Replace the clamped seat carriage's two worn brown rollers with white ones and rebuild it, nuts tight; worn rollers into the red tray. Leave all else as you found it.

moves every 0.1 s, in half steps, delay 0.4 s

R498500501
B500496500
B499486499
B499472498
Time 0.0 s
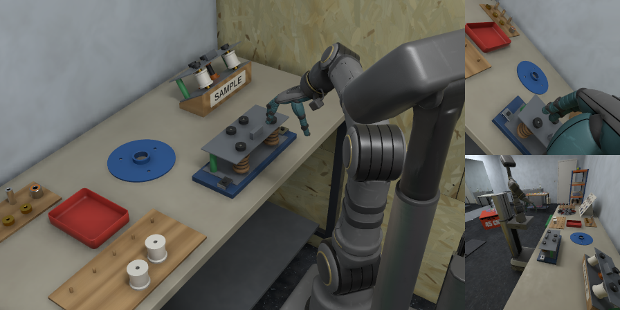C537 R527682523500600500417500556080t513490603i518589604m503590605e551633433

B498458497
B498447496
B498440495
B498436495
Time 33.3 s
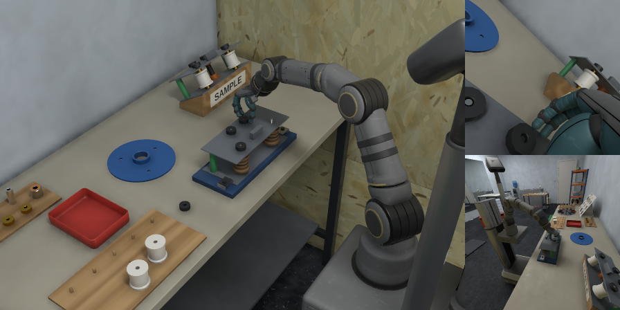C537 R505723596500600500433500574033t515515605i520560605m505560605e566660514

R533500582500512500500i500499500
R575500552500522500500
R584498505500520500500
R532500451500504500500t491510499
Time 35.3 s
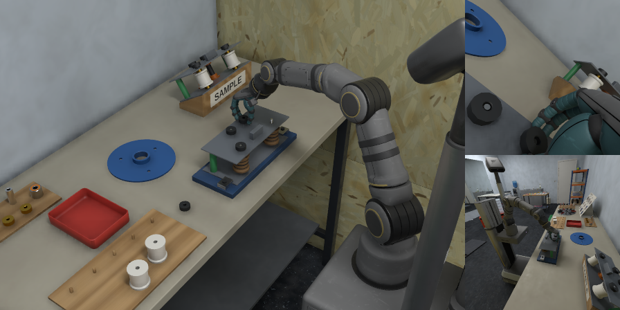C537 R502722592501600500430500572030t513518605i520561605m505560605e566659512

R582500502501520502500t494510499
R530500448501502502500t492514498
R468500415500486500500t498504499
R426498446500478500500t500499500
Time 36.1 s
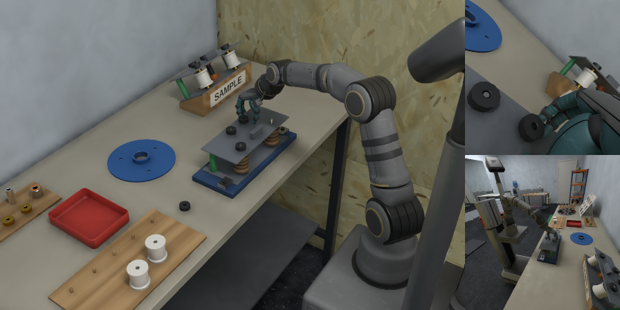C537 R504722590500600501431499573034t512520604i520569606m504564606e568657510

R584500505t493504500
R532500451500502500500t491510500i500501500
R467500418500486500500t497504500
R425498448500478500500
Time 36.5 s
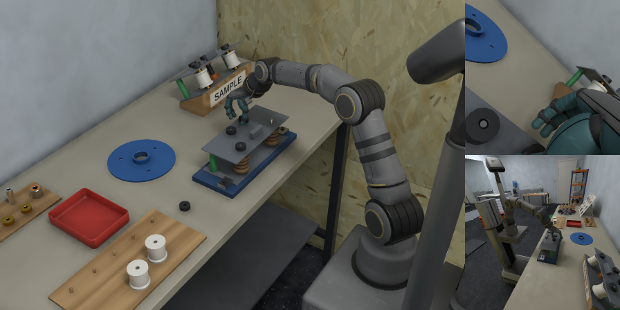C537 R499722594500600500430501571036t522511605i520560606m505561605e564661514

R418500494499480498500t500500499i501491499
R470502548497496499500t501500500i500493499
R534500584500514500500i500498500
R575500552500520500500
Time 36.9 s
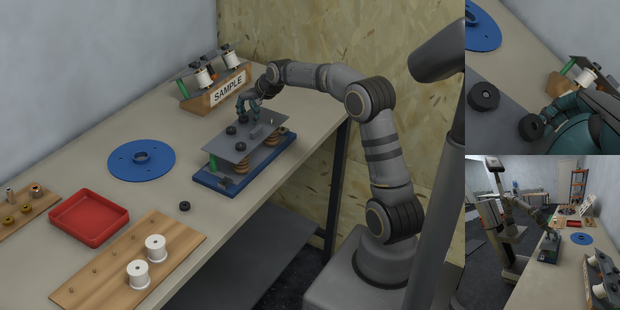C537 R504722590500600501432499573036t512518605i520569606m504564606e568657510

R583500503503518501500t493503499i500501500
R532500451501502502500t491509499
R467500418500486500500t496504499
R426498446500478500500t499501500
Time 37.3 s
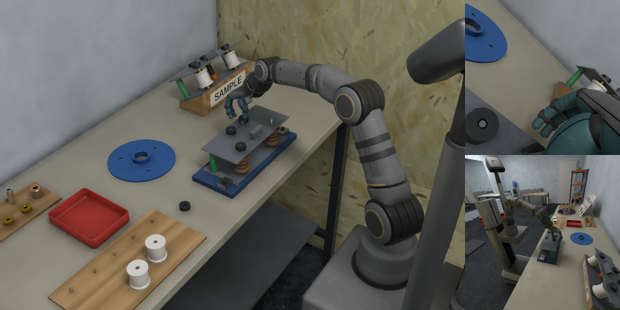C537 R499722594500600499430501571035t522512605i520560605m505561605e564661515

R419500493499480498500i501491499
R470502548497496499500
R534500584500514500500t501500500i500498500
R575500552500522500500
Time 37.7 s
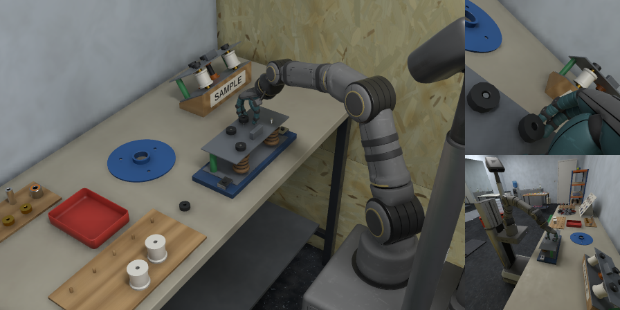C537 R506722591500600501433499574034t513518604i519568606m505560605e568657510

R584500505t494505500i500501501
R533500453500502500500t492510499i500501500
R467500418500486500500t497504500
R425500448500478500500t499501500
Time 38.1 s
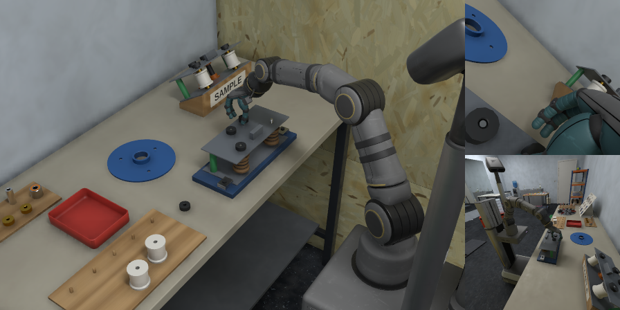C537 R499722594500600499430501571036t522511605i520560605m505561605e564661514

R421502491499480498500i500491499
R476502522499492498500
R531498534500506500500t500503500
R545498522500510500500t500505500i500496500m501495500
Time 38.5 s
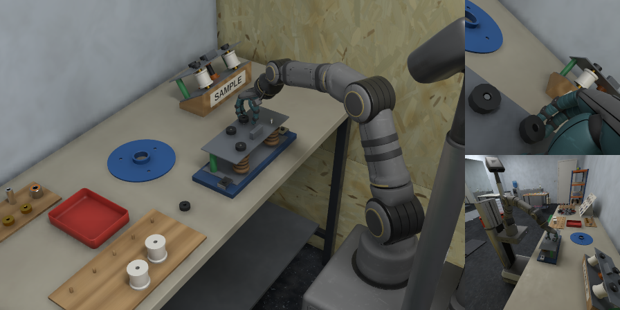C537 R504722590500600501431500573035t513519604i521568606m504565606e568657510

R527496511t500501500
R505496504500504500500i500496500m500495500
R498496501500496500500t500505499i499499500m500498499
R500494500500470500500t500516496i499495499m499495498
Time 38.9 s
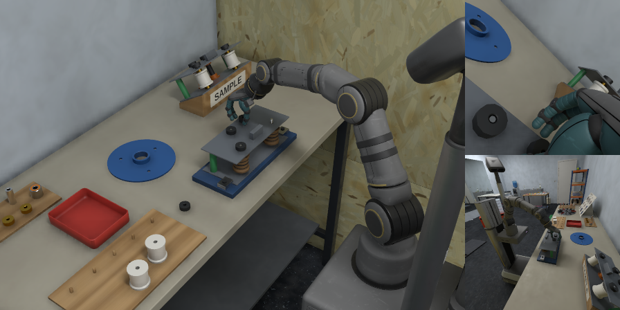C537 R500722591501600500428501570030t513518605i520560605m505560605e565660513

R500490500500442500500t502525492i498492498m499491496e531520542
R501486502500434500500t502525491i499489497m499489496
R501480502499442503500i499488496m500488495
R501474502499462503500
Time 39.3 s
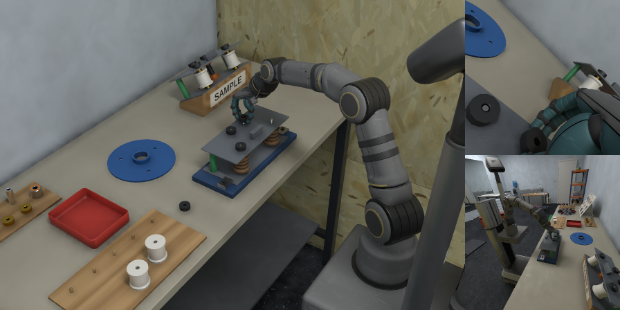C537 R502721592501600500429500571025t513520605i520558605m505558605e566659512

R498472501t502523492
R498478501
hold
hold
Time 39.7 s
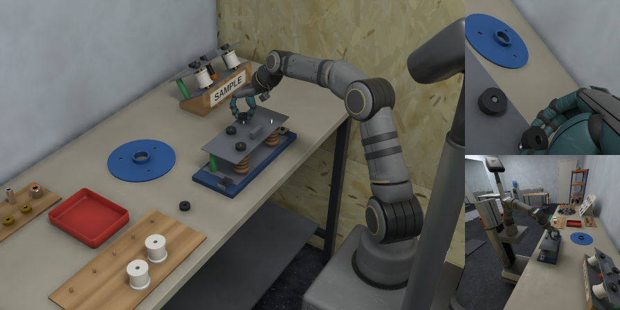C537 R502720592501600500411501546022t513523604i521558605m505558605e570662518

hold
hold
R494484480500496500500
R485470457500490500500
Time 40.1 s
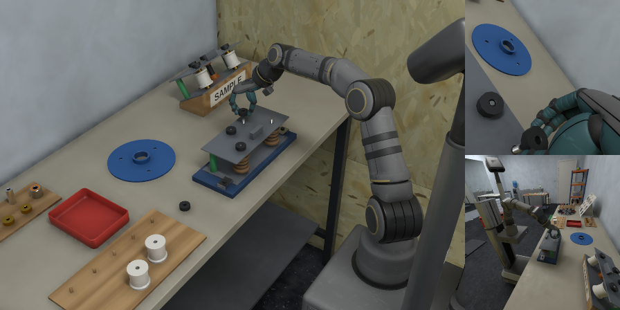C537 R502716592500600500409500540022t513523604i521557605m505557605e571663519

R470468418500482500500
R459476385501476502500
R450496362501470502500
R448510351501466502500
R446522348501462502500
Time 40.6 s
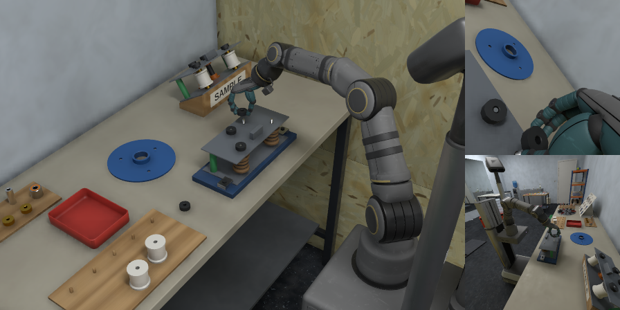C537 R501714589500600500407500538022t513523604i521557605m505557605e571662518

R446532348499458503500
R447542350499458503500
R448550351499458503500
R450560354500458500500
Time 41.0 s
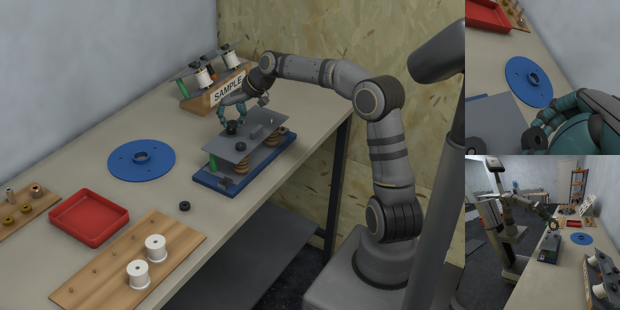C537 R493713568499600501403499523022t513523604i521557605m505557605e572656509

R452568361500458500500
R455584368501460502500
R458596380499464503500
R467606406499470503500
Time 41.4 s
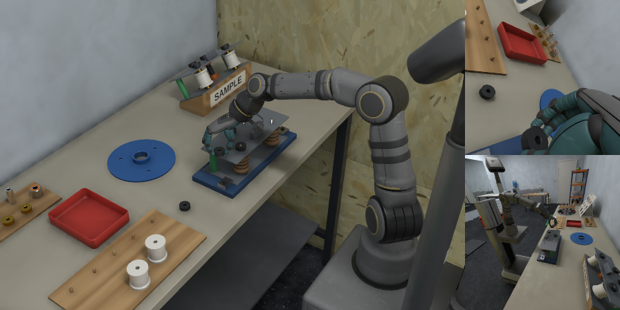C537 R485719545497600501400497502022t513523604i521557605m505557605e572653502

R477606431499476503500
R487590460500484500500
R494568480t502518494i498491498m500491497
R497540492500496500500t501506498i499497499m500497499
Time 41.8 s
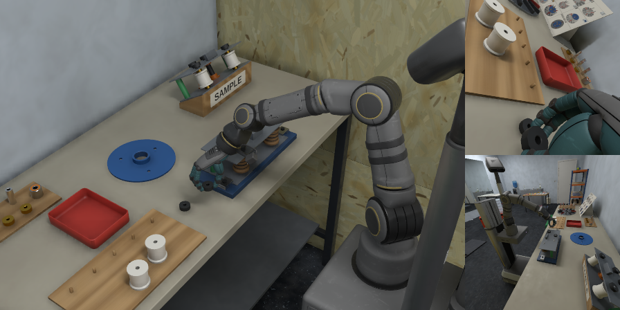C537 R477732526497600501402497481022t513523604i521557605m505557605e570653503

Rt500499500i500501500m500501500
Rt500499500i500501500m500501500
Rt500499500i500502500m500502500
R501500502t500498500i500502500m500502500
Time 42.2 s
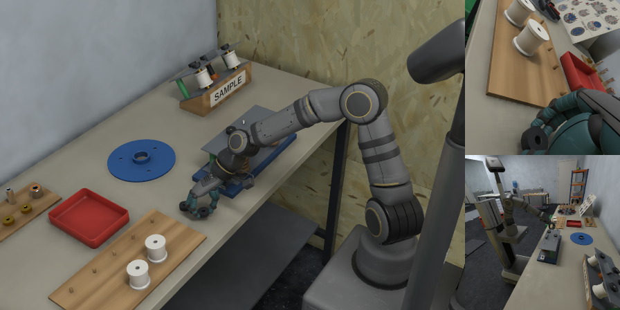C537 R475746519496600501404497472022t513522604i521557605m506558605e565658510

Rt500494500i500506500m500505500
Rm500505500
Ri499503500m500503500
hold
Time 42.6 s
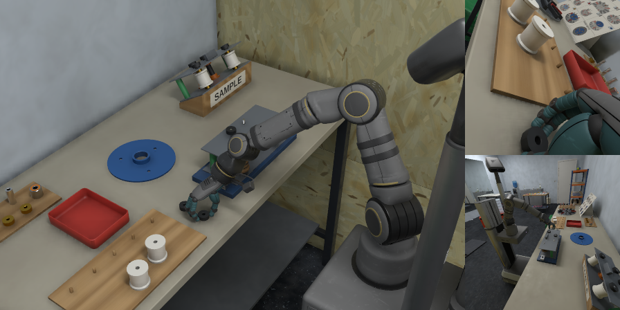C537 R475747519496600501404497472027t513520604i521559605m506560605e564659511

hold
hold
R501468504500508500500
R501438509500520500500i500501500m500501500
R508408529500546500500
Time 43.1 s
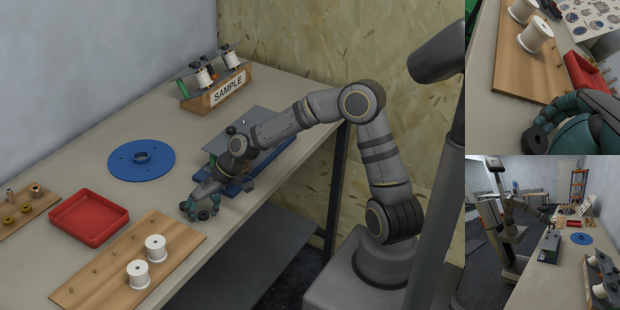C537 R475747519496600501404497472037t513515604i520564605m506564605e564659511

R515394550497572499500
R521398573497594499500
R523408586498604501500
R525422592498610501500
R524432595498610501500
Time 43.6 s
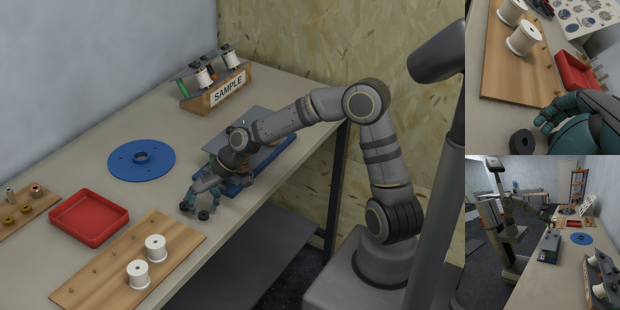C537 R475741520497600501402497480038t513514604i520565605m506565605e566655506

R524442595498612501500
R526450597500612500500
R526456601500614500500
R527460603502614499500
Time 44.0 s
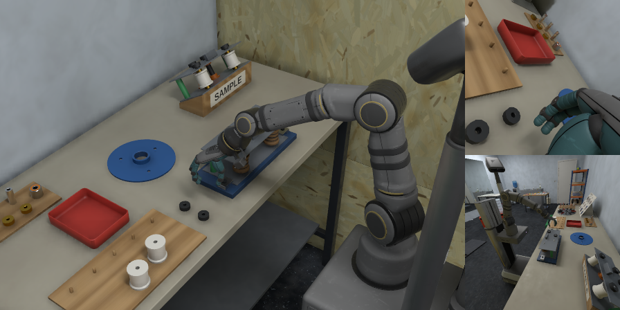C537 R479727531498600501405498530038t513514604i520565605m506565605e569650492

R528464607502614499500
R530470610502612499500
R532476616501612497500
R534486620501610497500
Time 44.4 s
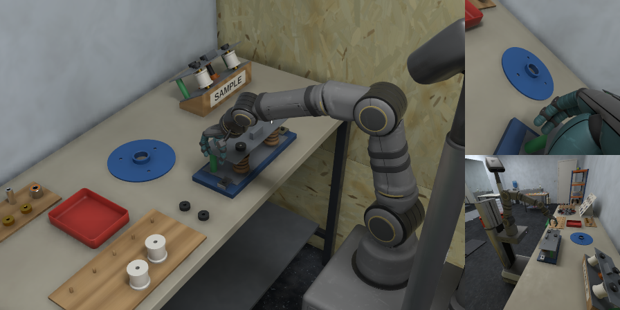C537 R483719545499600500437499578038t513514604i520565605m506565605e568650490

R534506613499600498500
R530524599500584500500e430572568
R522526567502558499500
R512518538
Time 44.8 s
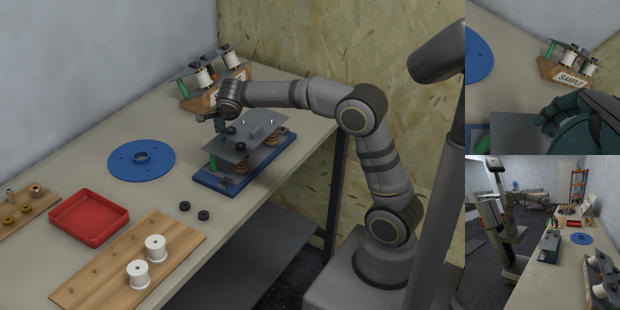C537 R487713562499600500491500600038t513514604i520565605m506565605e559654495

R506508515
hold
hold
hold
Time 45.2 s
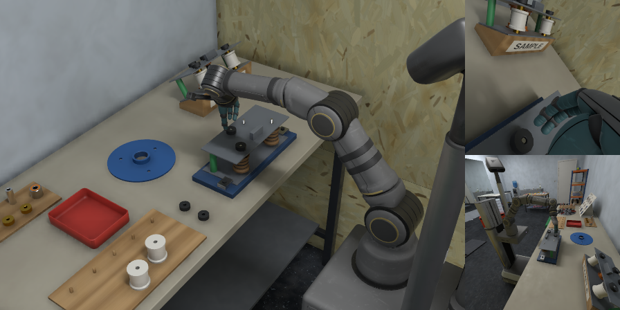C537 R492715577500600500538500593038t513514604i520565605m506565605e547664505

R501516502498488501500
R501530502498478501500
R503540501498478501500
R502540499500484500500t500503500i500498500m500497500
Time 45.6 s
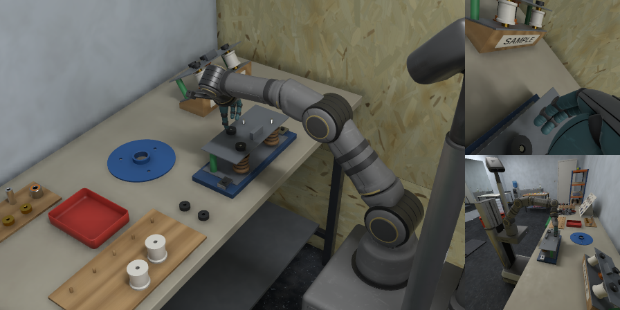C537 R493716579501600500544499590038t513514604i520565605m506565605e546666506

R502530499t500505500i500496500m500495500
Rm500495500
Rt500505500i500496500m500495500
Rt500504500i500496500m500495500
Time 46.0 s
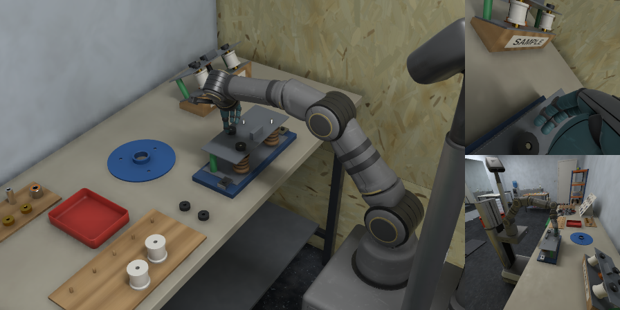C537 R493719579500600500536500593038t513514604i520565605m506565605e547665506

Rt500504500i500496500m500495500
Rt500499500i500496500m500497500
Ri500496501m500500499
Rt500507499i500499500m500496499
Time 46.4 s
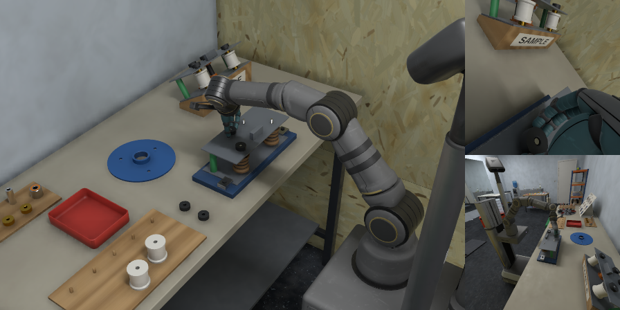C537 R493723579500600500533500594029t513519604i520561605m506560605e548664506

Rt501520495i499494498m499491497
Rt503530490i498489496m499486495
Rt502523492i499491497m499489496
Rt502523492i499490497m500488495
R501498502500498500500
R501498502500496500500
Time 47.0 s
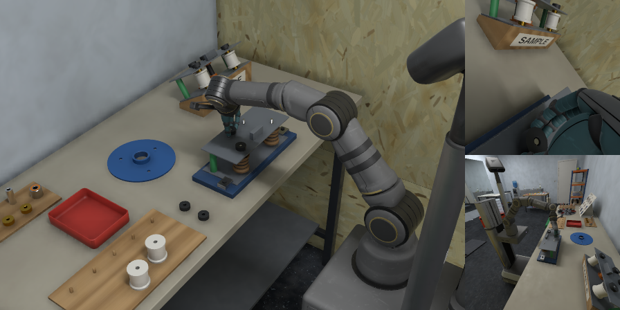C537 R493723579500600500533500594024t513520605i520557605m506557605e548664506

R501498502500490500500
R501498502500484500500
R501498502500472500500
R501498502500460500500t501524491i498489497m499488495
R502498503498450501500t500527489i498487496m499487494
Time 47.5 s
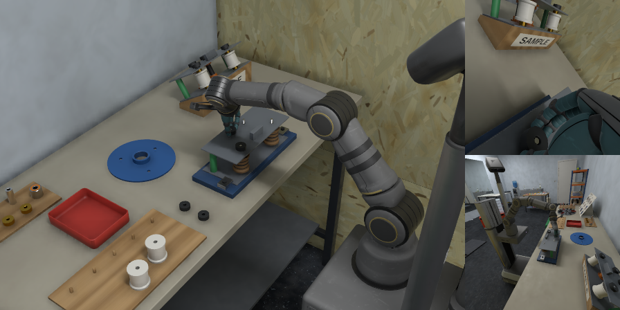C537 R493723579500600500532500595022t514522604i520557605m505556605e548664506

R504498502498442501500t499530487i498485495m499486494
R502498503501436502500t498531487m500486494
R502498503501434502500t496531487i499484495
R502498503501432502500
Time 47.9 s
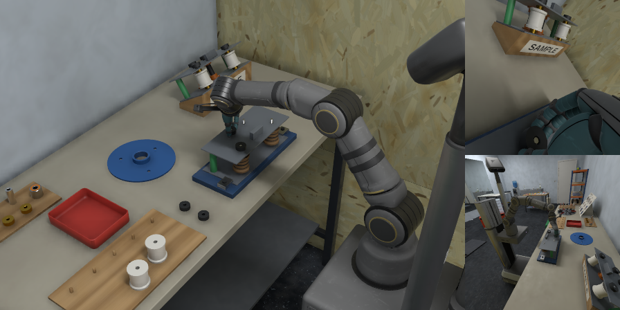C537 R493723579501600500521500598022t516522605i520557605m505556605e551662505

R499498503500432500500
R497498502500432500500t492531487m501490496
R497498502500434500500
R497498502500436500500t490531487
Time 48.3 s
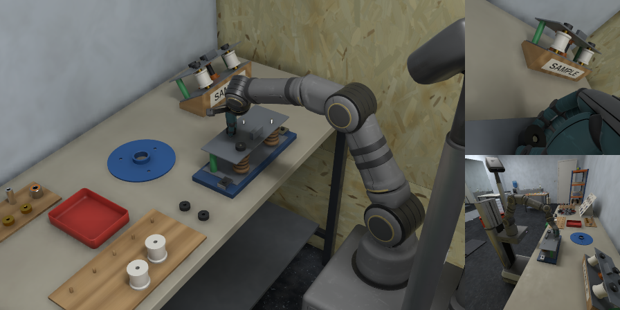C537 R494723579500600500486500599020t520522604i520557605m504553604e557658504

R498498501501442502500
R499500503501458502500m500487494
hold
R503498505500490500500
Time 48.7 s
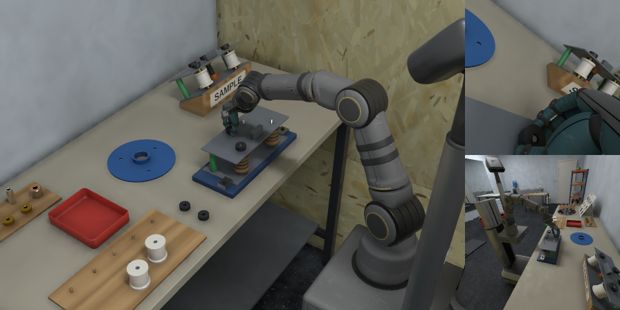C537 R494723579500600499457501590020t520522604i520557605m504553605e563656505

Rt503530487i496486495m500484493
hold
hold
R503500505t503524491i498489496m499488495
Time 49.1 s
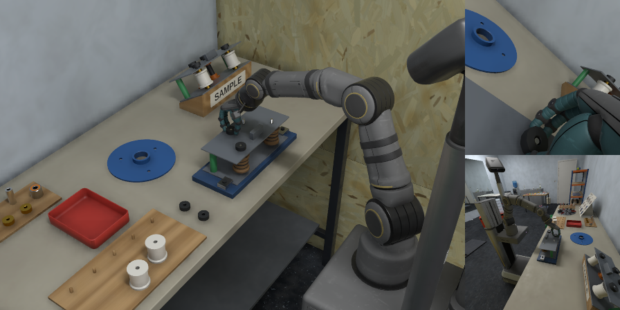C537 R493723579500600500435500576021t509523604i522556605m505556606e567656508

Rt501508498i500496499m499496499
Rt500499500i501501500m499500500
Ri500502500m500502500
Rt499499500i500502500m500502500
Rt499499500i500502500m500503500
Rt500497500i500504500m500504500
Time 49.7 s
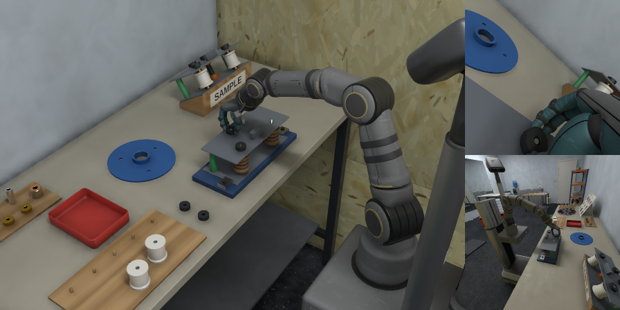C537 R493723579500600500434500576022t509521604i521556605m506556606e567656508

R500500500
Rt501497500i499502500
Rt502499500i499499500
R494500499t503500500
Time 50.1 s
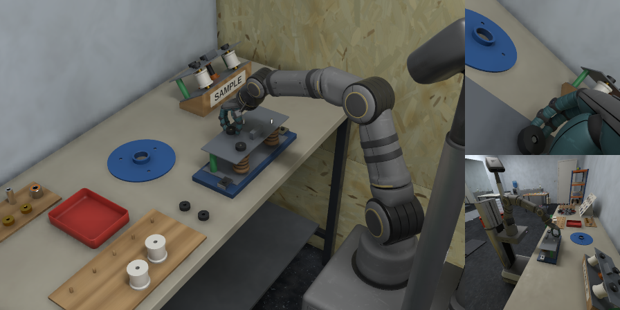C537 R494723580500600500435500576026t509520604i521559605m505558606e567656508

R467500498500504500500t503501500m500499500
R447500500500508500500
R482498527500518500500
R537498547500526500500t502505500
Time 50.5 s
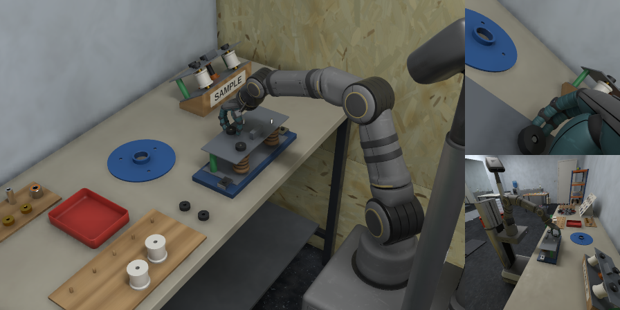C537 R494723580500600500435500576032t510517604i521561605m505561606e567657508

R577498527500530500500t501508499
R579498487500524500500t496512499
R517500444500506500500t495513498
R452498424500488500500t498503500
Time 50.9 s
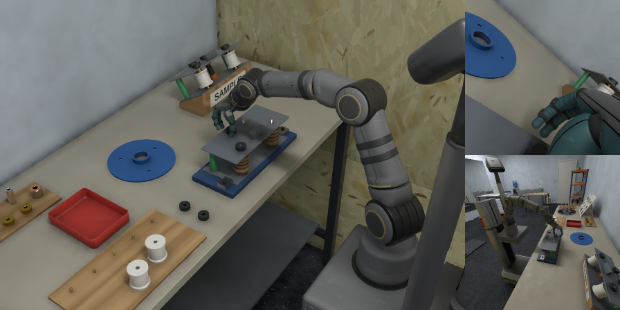C537 R489723580500600499439501579038t514510605i521560605m505561606e563658510

R418500462500478500500t500499500e478514518
R420500507500478500500i500491500
R480502553500494500500m501493498
R548500576500512500500t500499500i500499500
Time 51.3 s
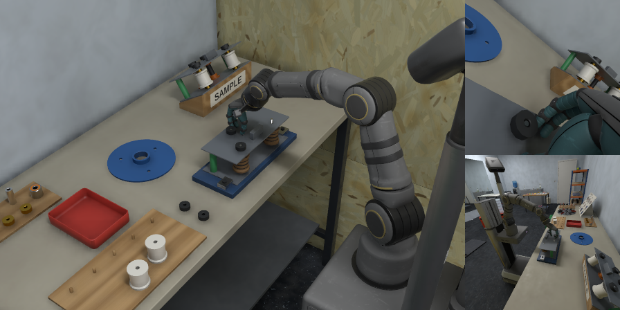C537 R498723579500600500447500585029t512521604i520565606m505560606e566655505

R583500540500522500500m500499500
R584500491500522500500
R523500450500506500500t491509500m500501500
R453500425500486500500t497504500
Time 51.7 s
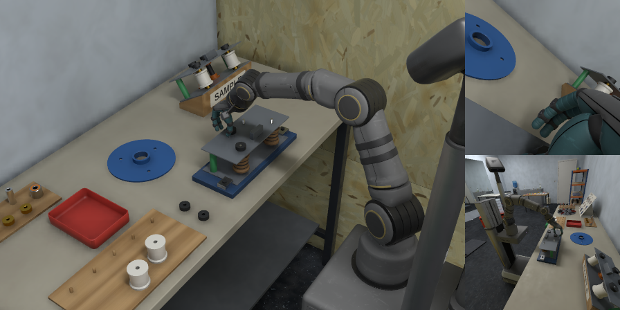C537 R488723580500600500440500580030t515517604i520560606m505561605e563658509

R418498462500476500500t499501500
R418500508500476500500i500491499
R480502553500494500500m501493499
R548500576500512500500i500499500m500497500
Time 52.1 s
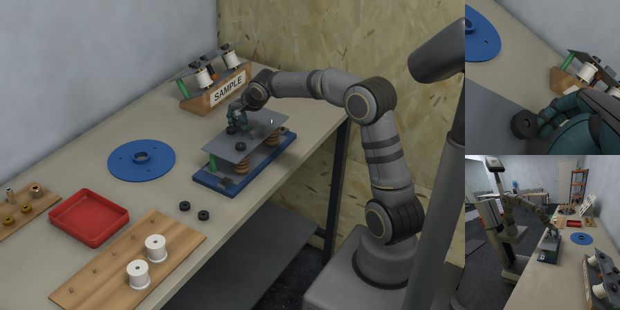C537 R498723579500600500448500585032t513518604i520564606m505560605e567655505

R583500540500522500500m500499500
R584500491500522500500
R522500448500506500500t491509499
R453500425500488500500
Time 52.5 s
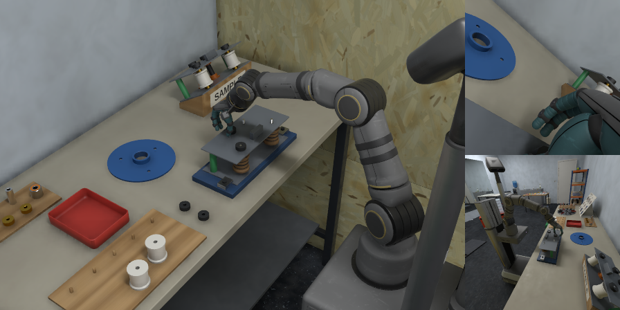C537 R488723580500600500440500580031t515517605i520560605m506561605e563658508

R418498462500478500500t500501500
R417500507499476498500i501492499
R479502551499492498500i500494499
R548500576500512500500i500498500
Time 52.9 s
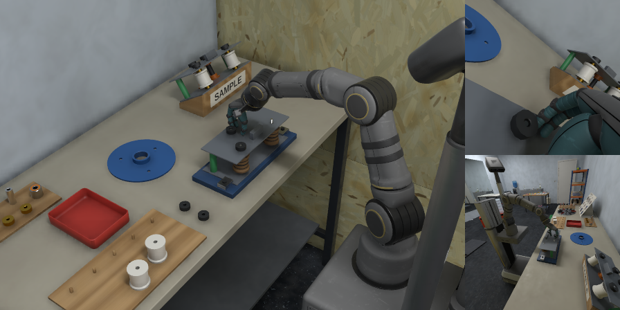C537 R498723579500600500448500585032t512518604i520564606m505560605e567655505

R583500540501522502500
R584498491501522502500i500501500
R522500448500506500500t491509499
R453500425500488500500t497504499e501490477
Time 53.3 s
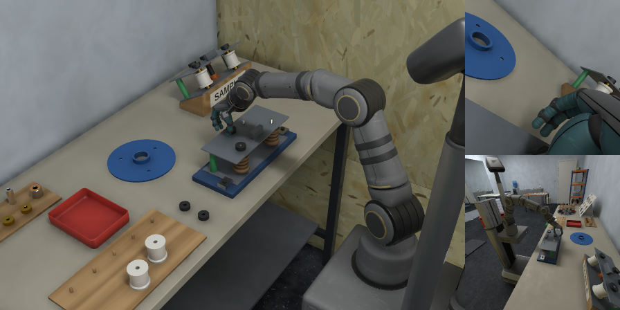C537 R488723580501600500440501580031t515516605i520560605m505561605e563658508

R418500462499478498500t499501500
R420500507499476498500i501491499
R480502553498492501500i500494500m501493499
R548500576500512500500i500498500
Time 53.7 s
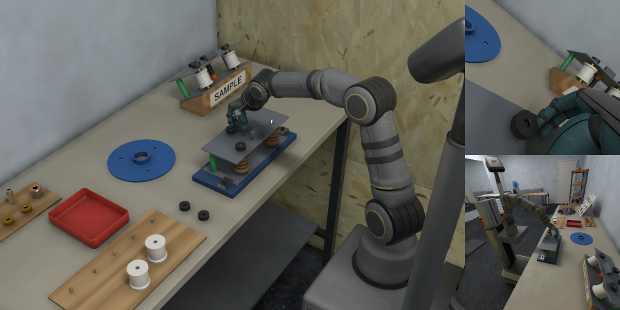C537 R498722579500600500448500585032t513518604i520564606m505561605e566655505

R583500540501522502500m500499500
R582500492502522499500i500501500
R522500448500504500500t491510499m500501500
R453500425500488500500t497504499
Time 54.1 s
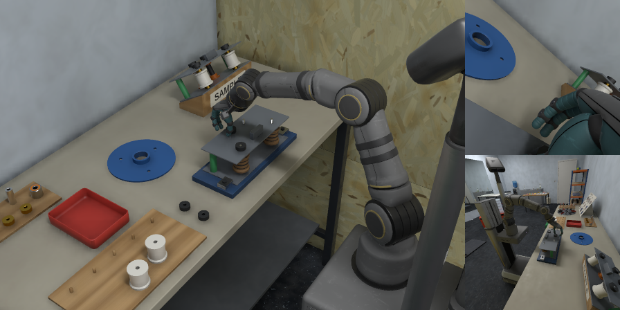C537 R488723580500600500440500580031t514516605i520560605m506561605e563658509

R418498462500478500500t500501500
R416500502500476500500i500491499
R469502522497490499500m501493499
R524500527498506501500i500498500m500497500
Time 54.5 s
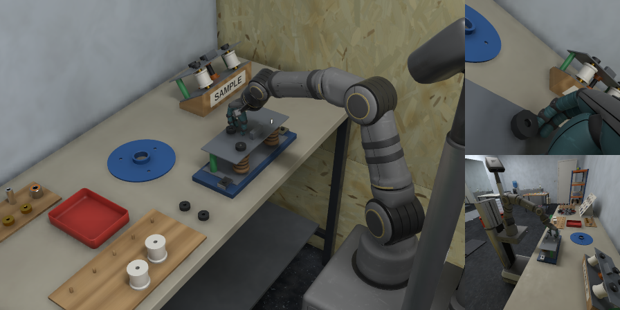C537 R498723580500600500448500585031t513517605i520561605m506560605e567655505

R543498516m500499500
R533498506i500501500
R517500503500504500500
hold
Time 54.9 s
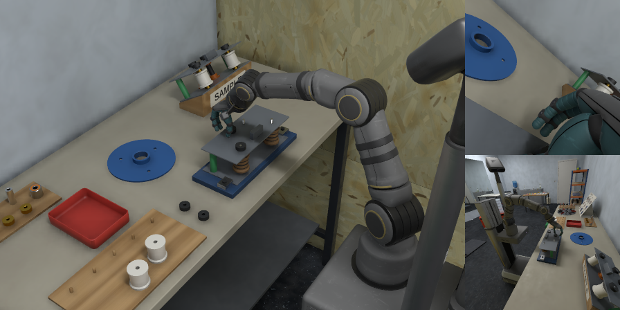C537 R488723578500600500440500580030t513518605i520560605m506561605e563657508

hold
hold
R468498500500492500500
R450498505500486500500
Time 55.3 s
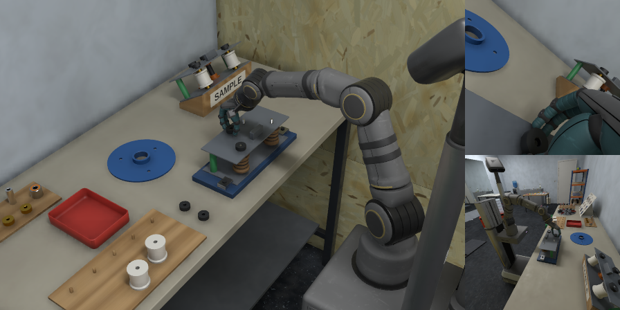C537 R493723579500600500443500582030t513518605i520560605m506560605e565656507

R483498529500496500500
R540500550500512500500
R577500527500522500500t500506499
R579500487502520499500t494510499
R520500445500504500500t493513498
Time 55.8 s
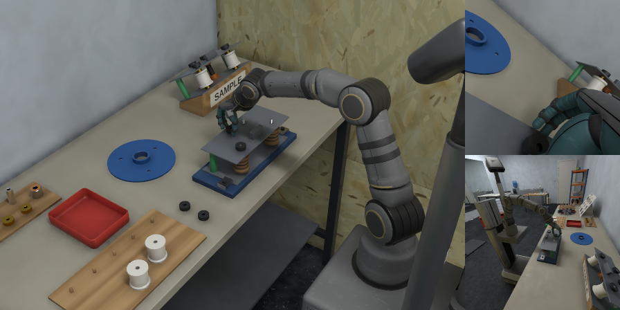C537 R490722579500600500441500581032t513516605i520561605m506560605e564657508

R454498423500486500500t498504499
R418498462500478500500t500499500
R420500507500478500500i501491500
R480502553500494500500m501493499
